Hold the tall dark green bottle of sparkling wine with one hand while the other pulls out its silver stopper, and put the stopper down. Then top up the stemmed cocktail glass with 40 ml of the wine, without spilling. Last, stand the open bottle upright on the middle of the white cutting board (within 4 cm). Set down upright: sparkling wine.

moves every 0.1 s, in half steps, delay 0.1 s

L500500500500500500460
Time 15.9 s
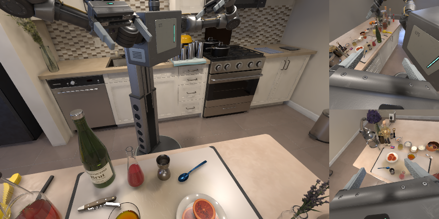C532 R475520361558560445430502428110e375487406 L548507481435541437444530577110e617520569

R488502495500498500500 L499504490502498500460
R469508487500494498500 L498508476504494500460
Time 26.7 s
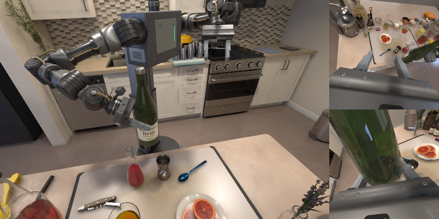C532 R484590368588547500500500400081e371549407 L542540389487565425401500517062e585510491

R596502529500494498500e555498427 L499506494
R581502520500494500500e555480427 L498504496
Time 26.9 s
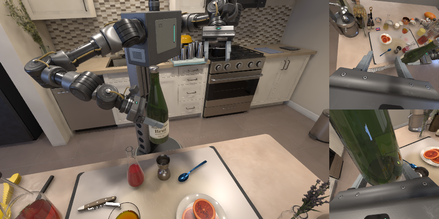C532 R495591372589547502502500400081e376550400 L542541388487565425401500517062e584511490

R561502512e552438422 L498504498
R550502507498498500500e560400415 L498502500
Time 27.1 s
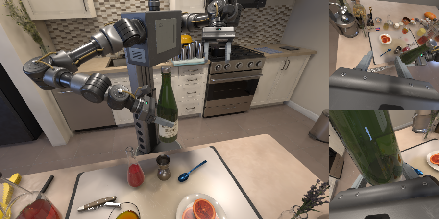C532 R503592373588547503504501400081e382548392 L542542387487564425401500517062e584511490

R557506511498496500500e585398408 L498502500
R577510513e620420403 L500502500
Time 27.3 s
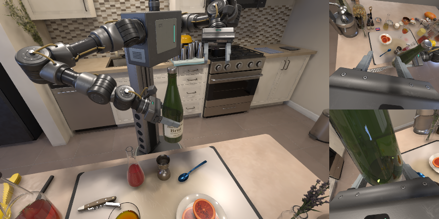C532 R508593374588547504504500400081e387538383 L541542387487564425401500517062e583511489

R597516513500496500500e641444413 L500504498
R606518510500494500500e639478431 L502504496e498504498
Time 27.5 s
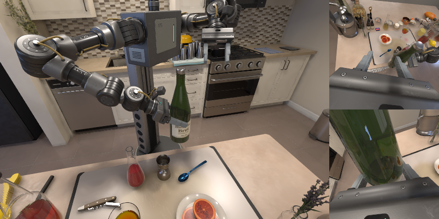C532 R517595375589546505506500400081e399529373 L541542387487564425401500517062e583512489

R603518512500494500500e621504451 L500504498e496502496
R589514510500496500500e595520471 L498502500e498500498
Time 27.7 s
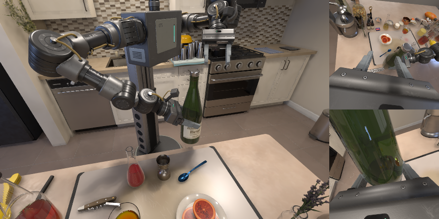C532 R529597376588546507508501400081e414526365 L542543386487564425401500517062e583512489

R573506511498496500500e570522482 L494500501
R552502507e547524490 L496498502e500500500
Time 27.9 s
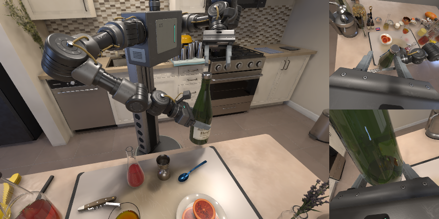C532 R538600377588547509510501400081e426528361 L542544385487565425401500517062e583512489

R534498503e529520495 Le500502498
R516496500e508508499
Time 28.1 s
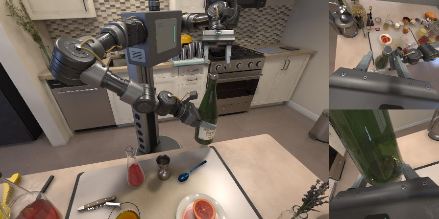C532 R543601378588547509511500401081e431530360 L541544385487564425401500517062e582512488

L498498502
hold
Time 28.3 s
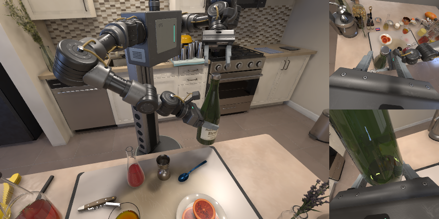C532 R544601378588547509510500401081e433532360 L542544385487564425401500517062e582512488

hold
hold
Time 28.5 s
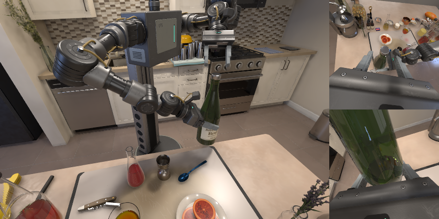C532 R544601378588547509510500401081e433532360 L541544385487564425401500517062e582512488

hold
L499496506
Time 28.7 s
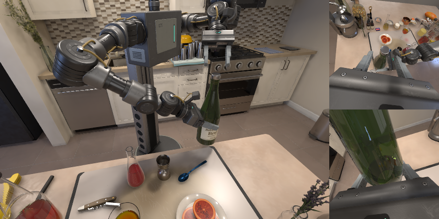C532 R544601378588547509510500401081e433532360 L541544385487564425401500517062e582512488

R498494500 L499496508
hold
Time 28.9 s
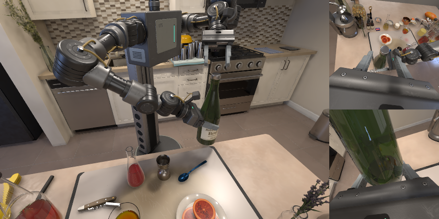C532 R544601377588547509510500401081e433532360 L541544385487564425401500517062e582512488

hold
hold
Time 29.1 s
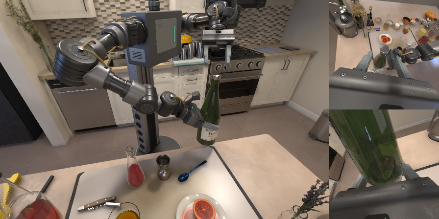C532 R544601377588547509510500401081e433532360 L541544386487564425401500517062e582512489

L497510492
L494522477
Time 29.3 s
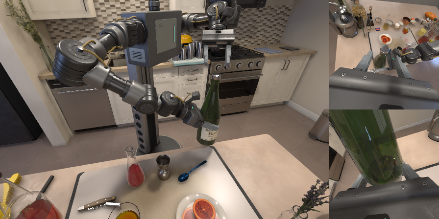C532 R544601377588547509510500401081e433532360 L541544385487564425401500517062e582512489

L493530467
L491530463
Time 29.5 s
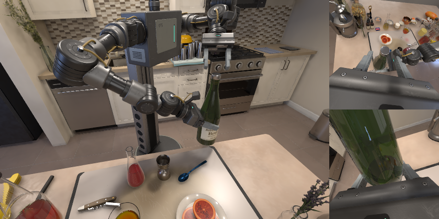C532 R544601377588547509510500401081e433532360 L541547382487565425401500517062e581513487

L493528469
L494520479
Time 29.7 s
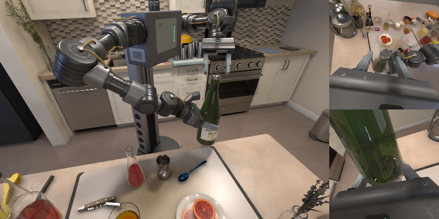C532 R544601377588547509510500401081e433532360 L540550378487565425402500517062e578515485

L497510492
hold
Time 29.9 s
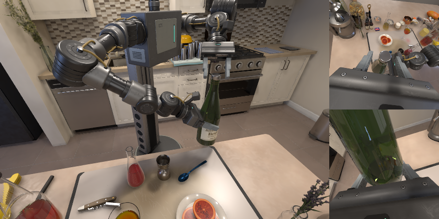C532 R544601377588547509510500401081e433532360 L539553375487565425401500517062e576517483

hold
L500496504500500500460
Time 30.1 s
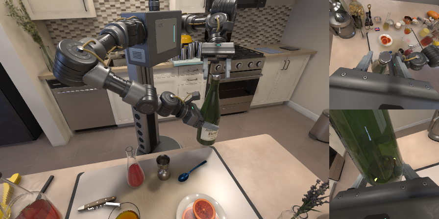C532 R544601377588547509510500401081e433532360 L540553375487565425401500517062e575517483

L498498502500500500460
L498498502500500500460
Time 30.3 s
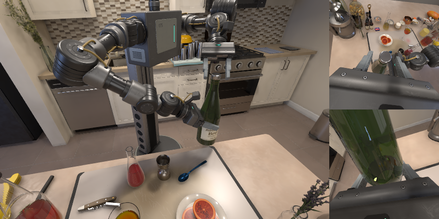C532 R544601377588547509510500401081e433532360 L540553375487565425401500517062e575517483

L498498504500500500460
L500496504500500500460
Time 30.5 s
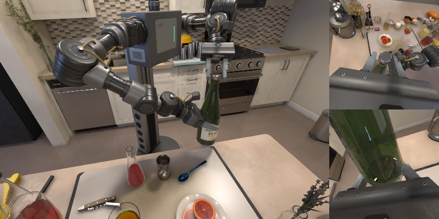C532 R544601377588547509510500401081e433532360 L539553375487565425401500517035e575517483

R498492504 L500496504498500500490
L500496504498500500490
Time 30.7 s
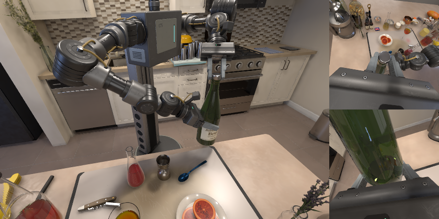C532 R544601377588547509510500401081e433532360 L540553375487565425401500517031e575517483

L500484504500500500490
L500468504
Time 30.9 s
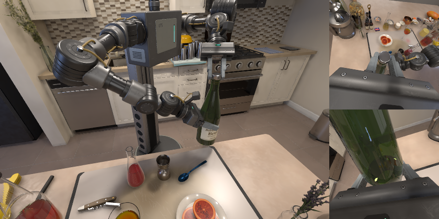C532 R544601377588547509510500401080e432532360 L540553375487565425402500517031e575517483

L499458512
L500460522
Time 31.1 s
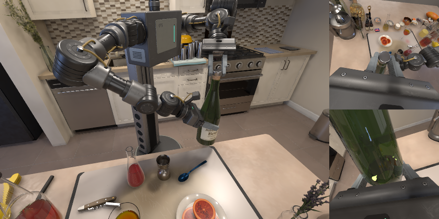C532 R544601377588547509510500401080e432532360 L540549376487565425402500517031e575515483

L508472545
L510488561
